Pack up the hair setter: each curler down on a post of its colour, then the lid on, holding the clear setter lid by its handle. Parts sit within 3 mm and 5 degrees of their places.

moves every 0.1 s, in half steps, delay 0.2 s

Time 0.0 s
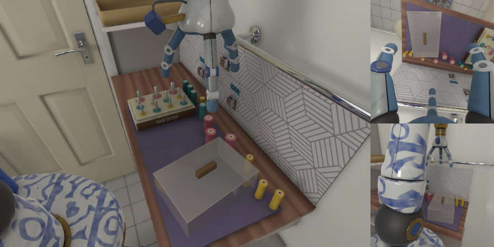C541 R509546336501600500490500600142t500418647i571541647m429541647e441487290

hold
Rt500506500i495497500m505497500
R500502500t500512500i490494500m510494500
Ri490494500m510494500
R499502502t500509499i491495499m509495499
Rt500506500i491495500m509495500
R500500500t500506500i490495500m510495500
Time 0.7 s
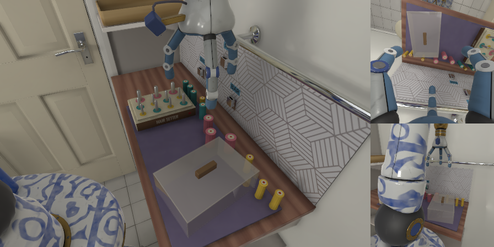C541 R508546336501600500490500600122t500430647i560534647m440534647e441487290

Rt500506500i490494500m510494500
Rt500507500i490494500m510494500
Rt500507500i490494500m510494500 B499503500
Rt500508500i490494500m510494500 B497509500
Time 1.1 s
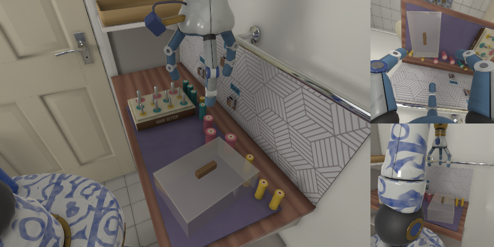C541 R508547336501600500490500600100t500438647i548528647m452528647e441487290

Rt500508500i490494500m510494500 B495517500
Rt500509500i490494500m510494500 B493524500
Rt500509500i489494500m511494500 B491529500
Rt500509500i490494500m510494500 B489533500
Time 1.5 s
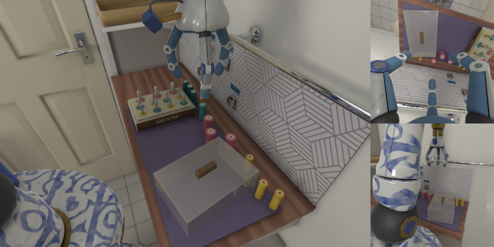C541 R506546341501600500490500600079t500446647i538522647m462522647e440487293

Rt500512500i495497500m505497500 B488537500
Rt500512500i496498500m504498500 B487540500
Rt500512500 B487540500
Rt500505498i491495497m509495497 B487540500
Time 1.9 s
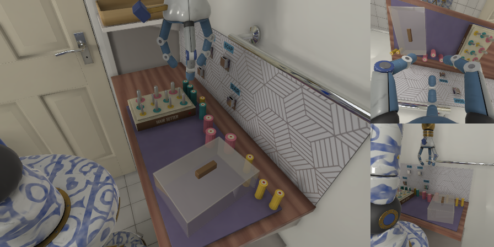C541 R499547357501600500490500600054t500461647i529517647m471517647e432487311

Rt500501500i499499500m501499500 B488538500
Rt500502500i501500500m499500500 B489535500
B491530500
B492525500
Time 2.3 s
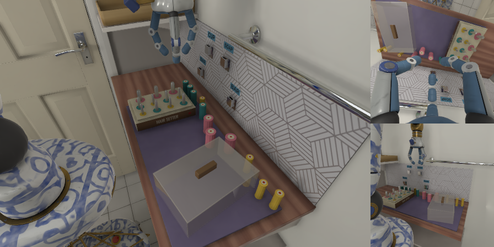C541 R492547373501600500490500600045t500466646i525514646m475514646e425487327

B494518500
B497511500
hold
R502500499
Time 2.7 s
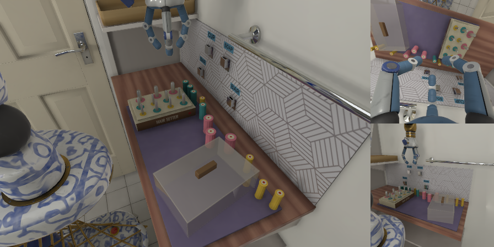C541 R488546381501600500490500600046t500469646i527515646m473515646e422487335

hold
hold
hold
hold
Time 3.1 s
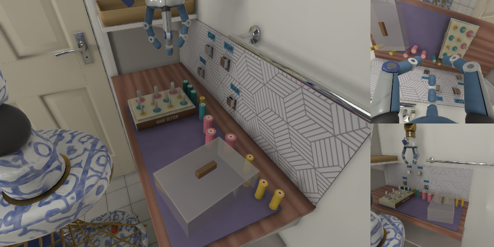C541 R489547381501600500490500600046t500469646i527515646m473515646e422487335

hold
R506508500500502500500
R533540494503514503500
R572590486507532504500e555518511
R602642474505548503500e579532521
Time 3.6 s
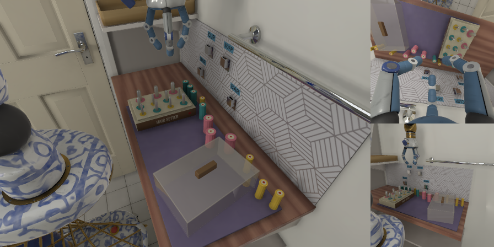C541 R490548381500600500492500600046t500469646i527515646m473515646e422487335

R606676460501556502500e589544530
R593678446496554499500e582548532
R569648444493546496500e563542529
R538592460495530495500e534526519
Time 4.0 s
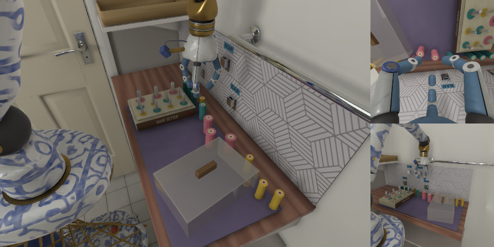C541 R513584373498600502532499595046t500469646i527515646m473515646e443497341

R513538481
R502508494
hold
hold
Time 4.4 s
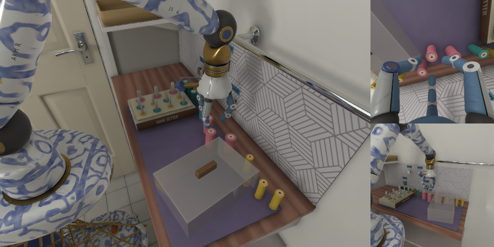C541 R518596367500600501544500590046t500469646i527515646m473515646e448501343

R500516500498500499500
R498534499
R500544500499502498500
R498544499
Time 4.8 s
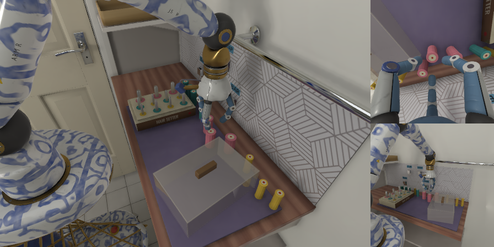C541 R518600367500600500544500590046t500469646i527515646m473515646e449501344

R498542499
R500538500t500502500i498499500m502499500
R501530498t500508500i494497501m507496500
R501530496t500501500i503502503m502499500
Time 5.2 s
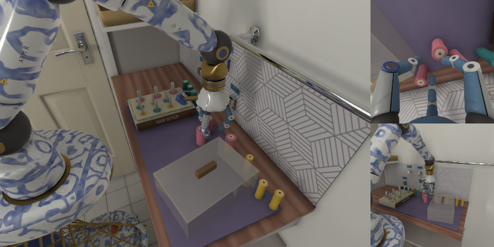C541 R518607367501600500544499590043t500469646i524513643m473515646e451503345

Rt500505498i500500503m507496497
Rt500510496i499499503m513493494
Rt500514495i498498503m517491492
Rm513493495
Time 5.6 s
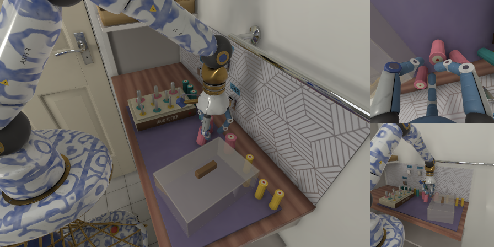C541 R518609367501600500544499590022t500476645i509506636m481511644e452504345

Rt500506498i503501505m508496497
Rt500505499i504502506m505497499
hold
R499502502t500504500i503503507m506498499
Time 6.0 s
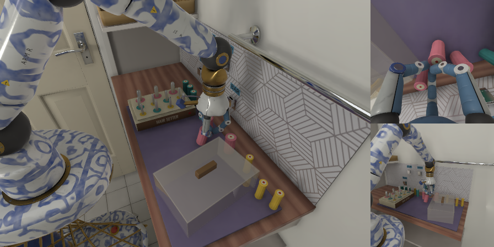C541 R518610367501600500545500590002t500486642i503501634m491505640e452504345

R499494502t500504499
R500486500t500499500i508506508m500501501
R498478499500498500500t500488503i516511508m489507503
R493474502500494500500t500481505i520513507m481511505
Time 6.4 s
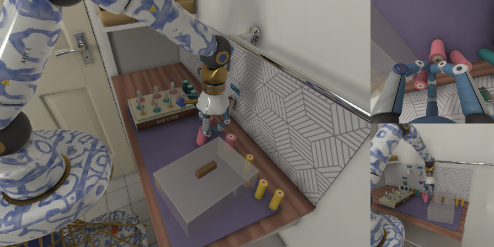C541 R518609367501600499544500590001t500489642i505502638m492504642e452504345

R488472507500486500500t500483504i517510504m482510504
R478478511500476500500
R469488515500468500500t500496500
R472496513500470500500
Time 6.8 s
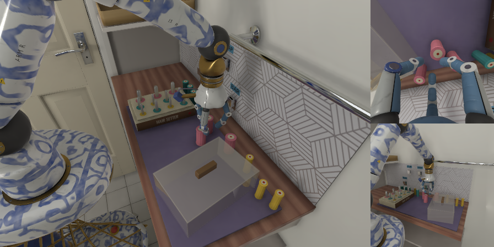C541 R516604368501600499537500593040t500471647i524514646m476514646e449502344

R481502509500476500500
R490502506
R496500501499496502500
hold
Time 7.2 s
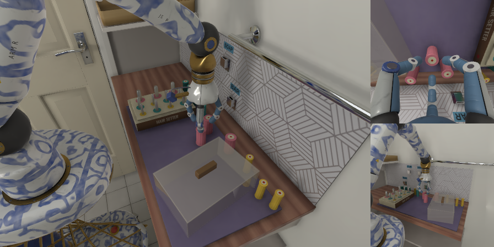C541 R511603371502600500518500598046t500469647i527516647m473515646e445499343

R502500499500500500500
R500502500
R499510498
R497520495
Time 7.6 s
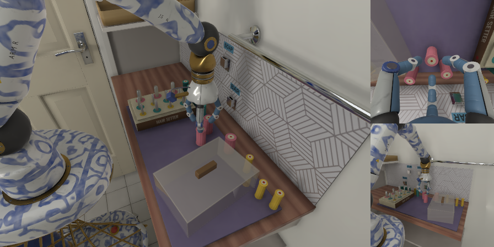C541 R510603371501600499518500598046t500469647i527516647m473515646e446499343

R499532496
R501536498t500503500i498499500m502499500
R501528498t500508500i493496500m507496500
R500516500t500501500i498499500m501500500
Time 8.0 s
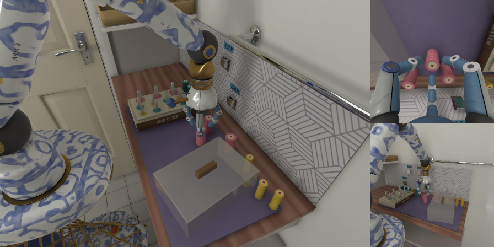C541 R510609370501600499518500598046t500469647i527516647m473515646e448501344

Rt500505499i493496498m507496498
Rt500503500i497498500m502499500
Ri496498500m503498500
Rt500504501i497498501m502499501
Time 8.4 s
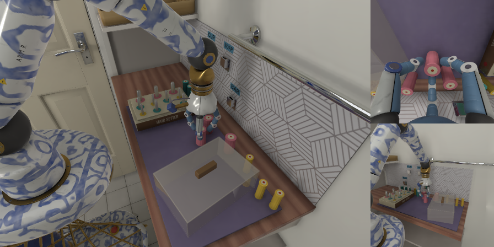C541 R510611370501600499518500598033t500475646i521512646m479512645e449502344

Rt500501500i499500500m501500500
Rt500504498i495497498m505497498
R498498499t500508496i489494495m511494495
R498480499t500511495i486491493m514492493
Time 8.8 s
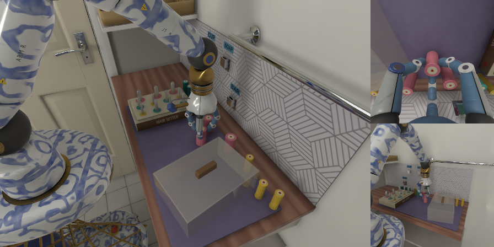C541 R510611370501600499518500598031t500477647i520512647m479512646e449502344

R495458505i487492493m513493494
R480438521t500508497i490494495m510495496
R462428542i490494495
R449432561t500509496i489493494m512494495
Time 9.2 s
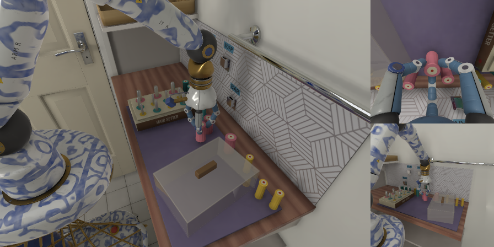C541 R508604372501600500518500598028t500478646i518511646m481511645e444498344

R443444574t500510495i487492493m513493493
R445458581t500511495i486491493m514492493
R450464586
R455470591
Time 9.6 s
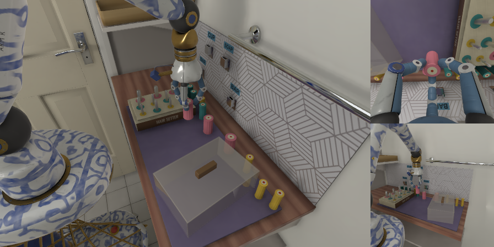C541 R497591387502600499518500598027t500478645i518511646m481511645e435494346

R458476594
R463480598
R469484601502500501500
R474490605
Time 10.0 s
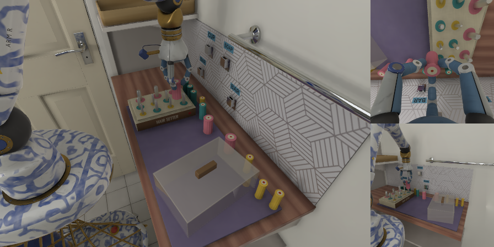C541 R488585407501600499518501598027t500478645i518511646m481511645e434496353

R480496598
R489504578
R496510553502500501500
R500508525
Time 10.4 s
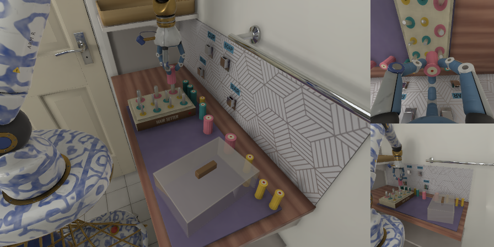C541 R484584427501600499518500598027t500478645i518511646m481511645e436500362

hold
R500498500
hold
R500500500
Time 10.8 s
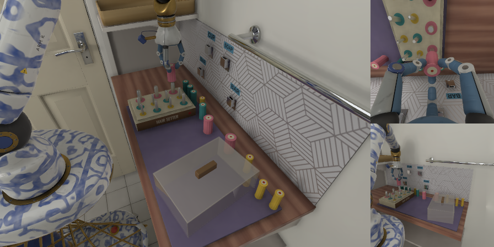C541 R484586432501600500518500598027t500478645i518511646m481511645e438504367

R501508498
R502516499
R502522501
R500524500
R498528499
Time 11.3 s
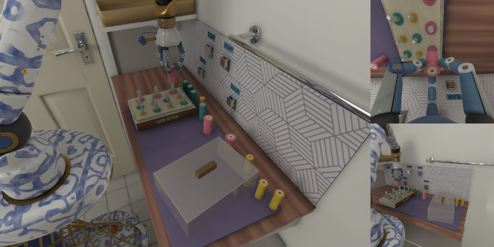C541 R484587432501600500518500598027t500478645i518511646m481511645e439504367

R500532500
R501532498
R501530498t500506498i492493496m510496496
R501524498
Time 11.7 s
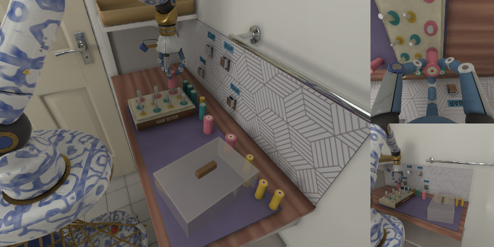C541 R484595432501600500518500598027t500478645i518511646m481511645e440506369

R500518500t500505498i493495497m507497497
R500512500t500502499i497499499m502499499
R500506500t500500499i500501500m499500500
Rt500499500m499500500
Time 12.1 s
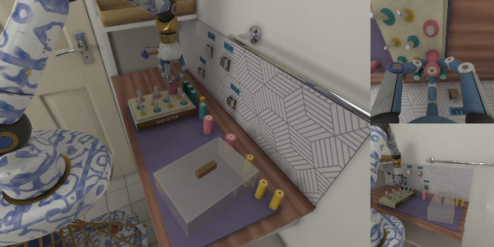C541 R485600432501600500518500598028t500477646i519510646m481511645e441507369

Rt500499500i501501500m498501500
Rt500498500i502501500m498501500
Rt500497500i503502500m497502500
Rt500497500m498501500
Rt500497500i503502500m498501500
R500490500i503502500
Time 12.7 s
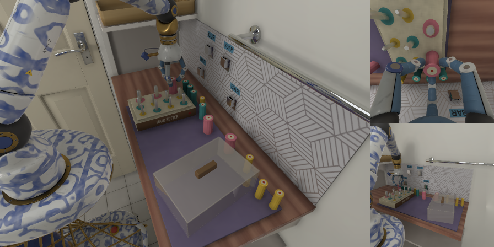C541 R485600432501600500518500598035t500474646i522513646m477513646e441507369

R500474500t500498501m498501501
R507454496501498504500
R523438492501494511500m499501501
R545454487503490513500t500501500i499499500m501500500
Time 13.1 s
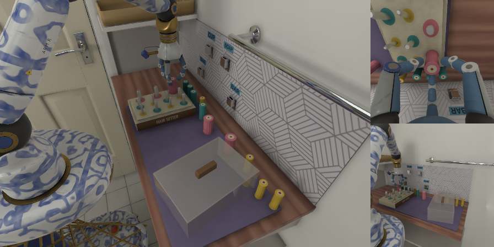C541 R485598432501600500518499598040t500472646i525514646m476514646e441507369

R564498484502488515500t500505498i494497498m506497498
R573536482502490515500t500503500i499499500m502499500
R572558480502490515500t500503499i498499499m503498499
R556556484503490513500t500506498i493496498m508496497
